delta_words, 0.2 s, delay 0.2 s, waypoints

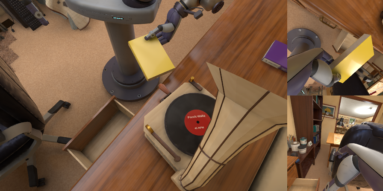R -359 310 360, 11 87 -48, -82 -19 -53, 106, tips 16 -12 136, 28 115 137, 6 116 138, -18 116 134. L -8 496 471, -91 1 -42, -2 -100 2, 15, tips 19 -38 136, 24 -71 138, 6 -69 138, -13 -63 133. Camera 1320, -5 91 42, 100 5 0

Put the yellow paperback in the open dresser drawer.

R right 0 tipaway 0 L left 47 down 4 near 18 tipaway 1 cw 5 tipright 2 close 15t497471487i498523491m500512495r500499500
